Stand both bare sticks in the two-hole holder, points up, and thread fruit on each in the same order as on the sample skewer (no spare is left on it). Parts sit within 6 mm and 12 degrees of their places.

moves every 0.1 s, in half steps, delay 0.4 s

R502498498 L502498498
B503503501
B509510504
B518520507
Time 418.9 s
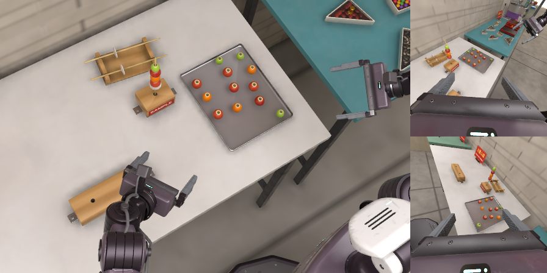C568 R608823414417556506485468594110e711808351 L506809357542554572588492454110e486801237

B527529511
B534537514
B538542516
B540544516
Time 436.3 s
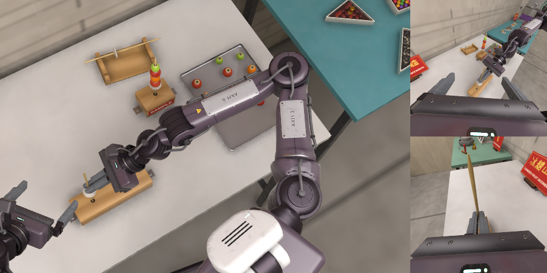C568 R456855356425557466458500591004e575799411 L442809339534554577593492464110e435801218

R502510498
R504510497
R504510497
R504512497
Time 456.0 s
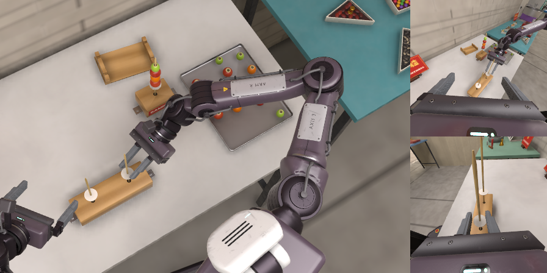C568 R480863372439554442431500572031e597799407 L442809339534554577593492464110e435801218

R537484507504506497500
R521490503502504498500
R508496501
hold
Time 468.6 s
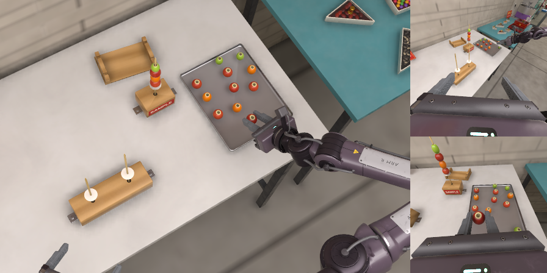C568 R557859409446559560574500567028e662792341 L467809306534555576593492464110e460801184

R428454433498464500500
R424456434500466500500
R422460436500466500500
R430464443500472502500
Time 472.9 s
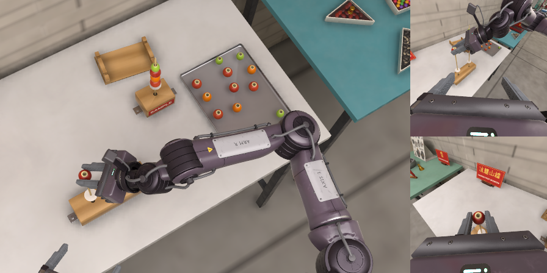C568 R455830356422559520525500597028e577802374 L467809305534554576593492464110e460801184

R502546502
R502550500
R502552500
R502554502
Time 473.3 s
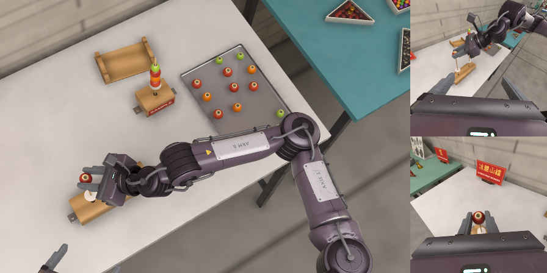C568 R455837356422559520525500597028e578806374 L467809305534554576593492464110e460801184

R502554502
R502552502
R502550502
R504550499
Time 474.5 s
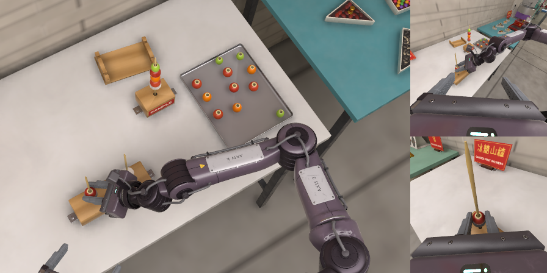C568 R455866357422559520525500597042e581817373 L467809305534554576593492464110e460801184

R520494495
R537490491500500500497
R547488489
R549488489
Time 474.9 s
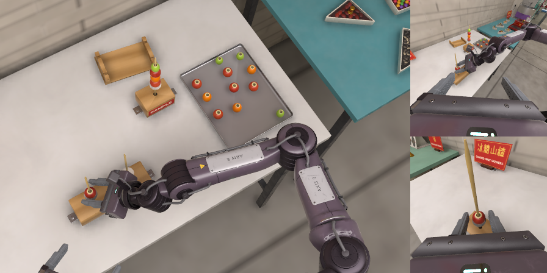C568 R455866357422559520525500597045e581817373 L467809305534554576593492464110e460801184

R552488493500502500500
R557492500500506500500
R570502506500514500500e547490506
R585510514500522502500
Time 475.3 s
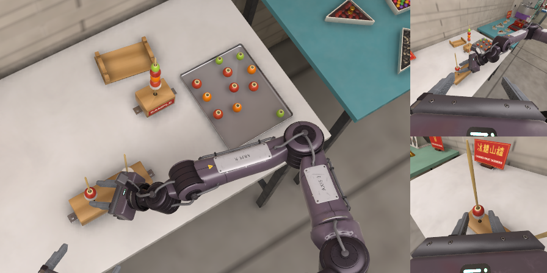C568 R464864355422559520525500597042e589816375 L467809305534554576593492464110e460801184

R594516523500528502500
R599520531500532500500
R598522537500534500500
R593522542500536500500
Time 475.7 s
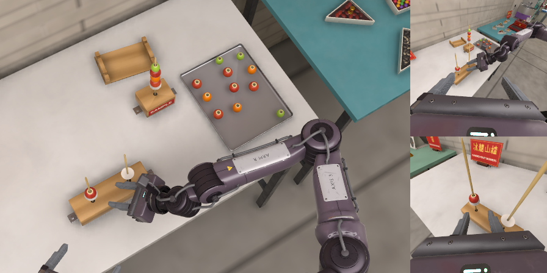C568 R477864356423559526532500595042e601814376 L467809305534554576593492464110e460801184

R589520544502536500500
R585518547502536500500
R582518551500536500500
R580518553500536500500
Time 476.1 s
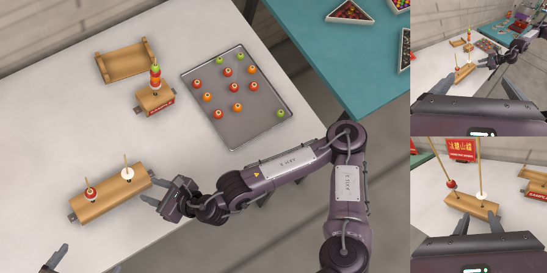C568 R498868363432558544555501584042e615814374 L467809305534554576593492464110e460801184

R579516558500536500500
R577516562500536500500
R574514566502536500500
R572512571502536500500
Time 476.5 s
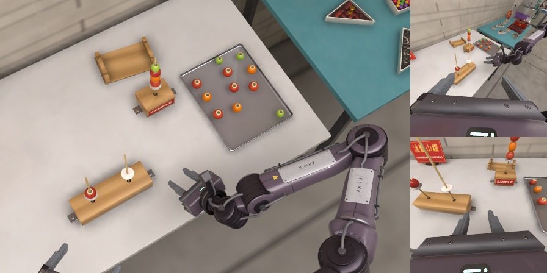C568 R517872374447558561576500565042e626812371 L467809305534554576593492464110e460801184

R571512575500534500500
R567512577500532500500
R562508580500528500500
R555506579500524500500
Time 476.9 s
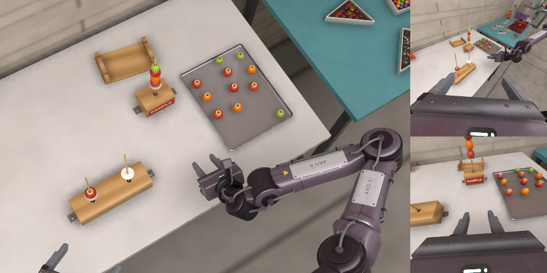C568 R536876390468558575592500539042e631811369 L467809305534554576593492464110e460801184

R547506576500516500500
R536506574500508500500
R531506575
R526508569
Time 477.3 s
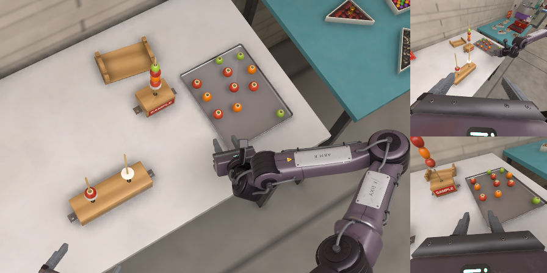C568 R548878406483558580598501520042e635808368 L467809306534555576593492464110e460801184

R515508550
R506508529
R502506512
R502500500502500500500
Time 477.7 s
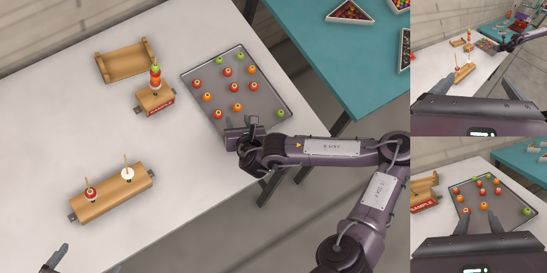C568 R556880423488558581599501514042e639805365 L467809306534555576593492464110e460801184

hold
hold
R500498498
hold
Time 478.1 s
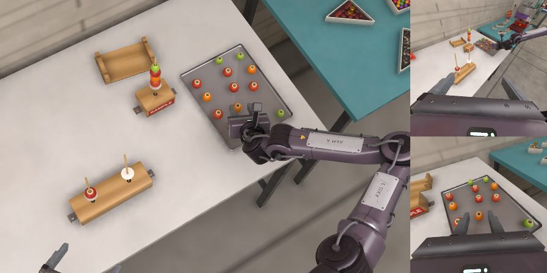C568 R557882429488558581599501515042e639805365 L467809306534555576593492464110e460801184

hold
hold
hold
R497498496
hold
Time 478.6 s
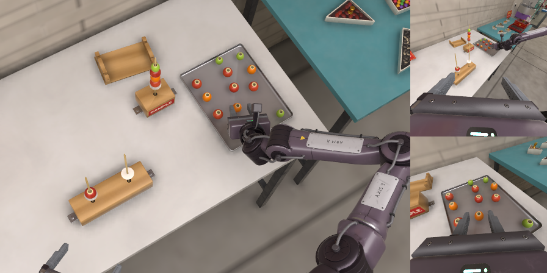C568 R557882429488557581599500515042e639805365 L467809306534555576593492464110e460801184

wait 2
R501506504
R499516508
R500524512
R498524514
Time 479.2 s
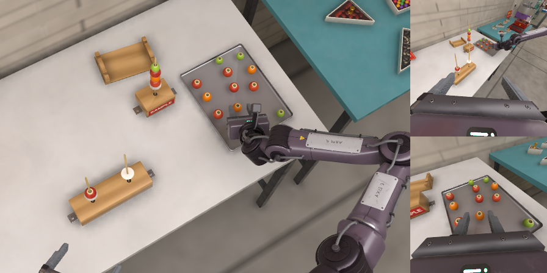C568 R557882429488557581599500515042e639806366 L467809306534555576593492464110e460801184

R498524512
R498524512498500500497
R499520510
R499512506
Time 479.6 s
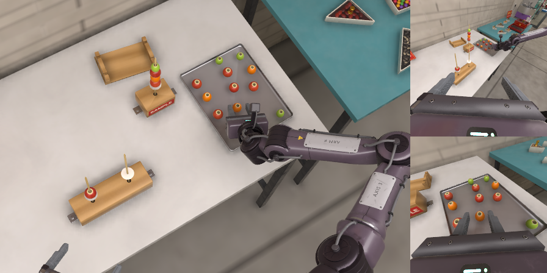C568 R556886432488557581599500514042e637808367 L467809306534555576593492464110e460801184

R500506502502500500496
hold
R502498498500500500497
hold
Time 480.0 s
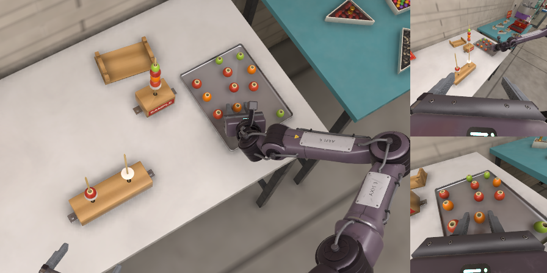C568 R556891435488558580599500514042e635810367 L467809306534555576593492464110e460801184

R500496498500500500497
hold
R500498498500500500497
R502498498
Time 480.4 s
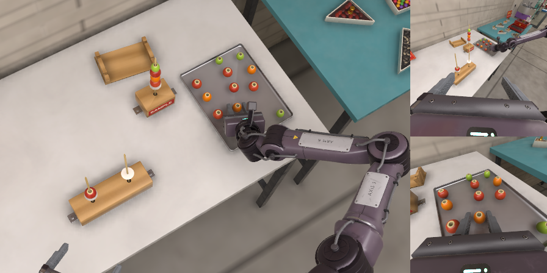C568 R556892435488558581599500514035e634811367 L467809306534555576593492464110e460801184

R502498498500500500497
hold
R502498498500500500497
hold
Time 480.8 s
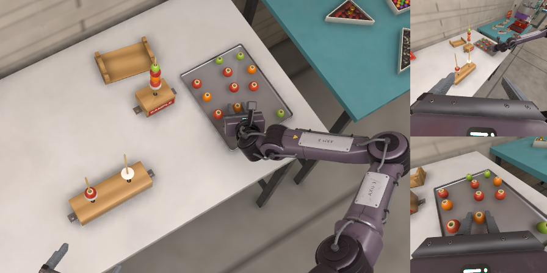C568 R556892435488558581599500514029e634811368 L467809306534555576593492464110e460801184

hold
R500486498
R500468498
R500452498
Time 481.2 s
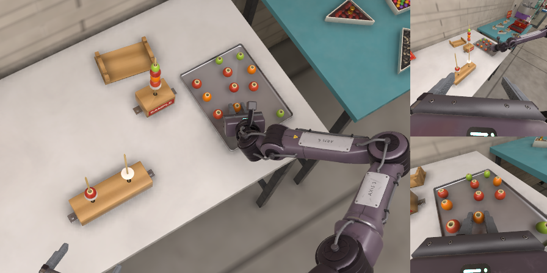C568 R556892435488558580599500514025e635810367 L467809306534555576593492464110e460801184

R499442496
R492442489500498500500
R483446480500494500500
R469448468500488500500
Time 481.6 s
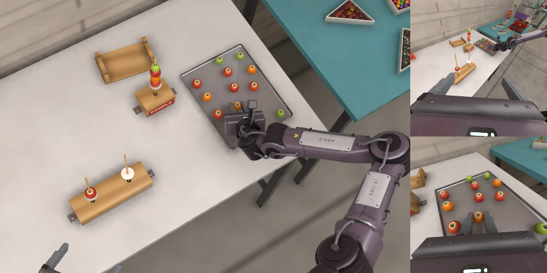C568 R556887435488558580599500514025e636808367 L467809306534555576593492464110e460801184

R457446455500482500500
R446448445500476500500
R437448436502472500500
R432450431502468500500
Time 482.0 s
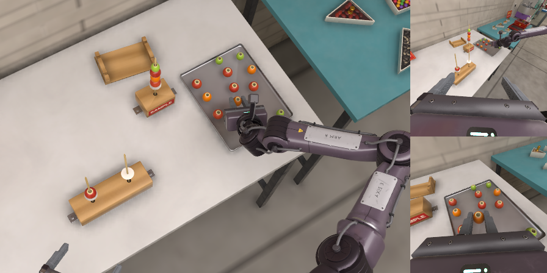C568 R553875432485558580598500518025e638805366 L467809306534555576593492464110e460801184

R430454429500466500500
R432454429498464502500
R434458430500464500500e485496510
R436460432500466500500
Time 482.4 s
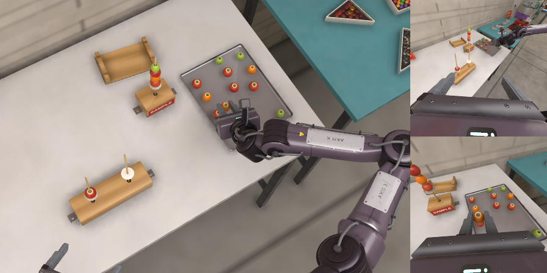C568 R540864419470558576593500537025e638804366 L467809306534555576593492464110e460801184

R434458432500464502500
R434462428500464500500
R434460430500464500500
R434460428500464500500
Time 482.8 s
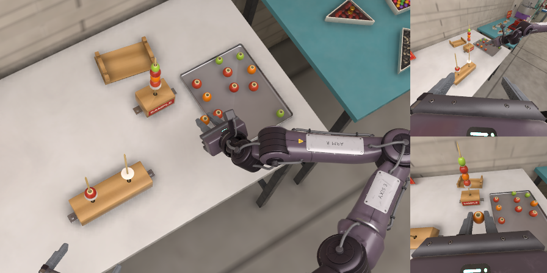C568 R523853402449558564578500563025e635804368 L467809306534555576593492464110e460801184

R433458426500466500500
R431456427500466500500
R431458427500468500500
R431458427500470500500
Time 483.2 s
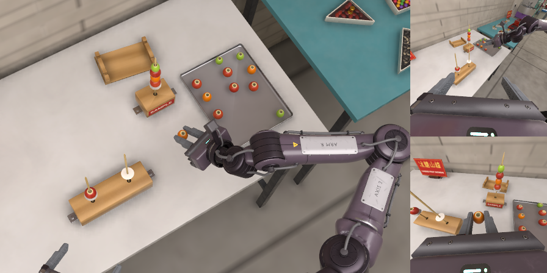C568 R509846389435558549560500580025e629805371 L467809306534555576593492464110e460801184

R432458429500474502500
R434460434498480502500e419492509
R437460440498488500500
R440462448500494500500
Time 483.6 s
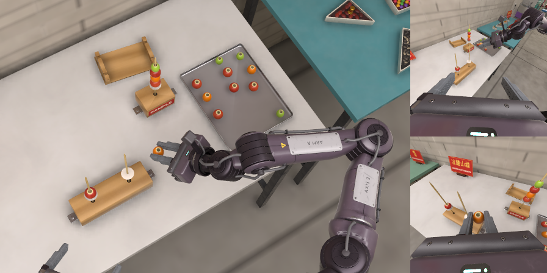C568 R494837373425558531538500592025e614807375 L467809306534555576593492464110e460801184

R441466454
R453474468
R470484484
R487492496
